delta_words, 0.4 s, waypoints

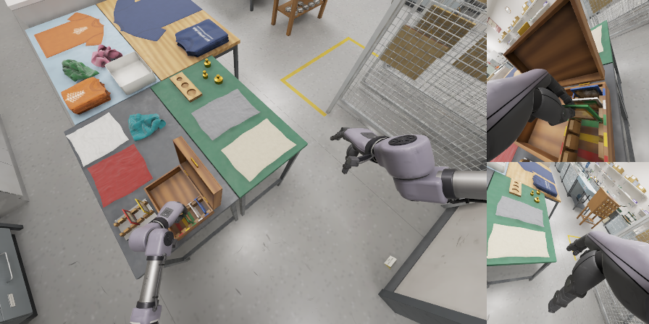R 310 534 272, 0 100 0, -3 0 100, 96, tips 15 -12 123, 26 105 124, 5 106 125, -16 106 122, -40 102 103. L -261 846 133, 6 99 8, -32 10 -94, 0, tips 14 -39 124, 21 -51 125, 5 -45 62, -12 -43 56, -28 -40 51. Base. Camera 1772, 0 91 41, 100 0 0

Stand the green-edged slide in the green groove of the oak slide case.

R right 0 L down 9 away 1 tipaway 0t505483494i498516492m500501501r500500500l500500500 B500500500
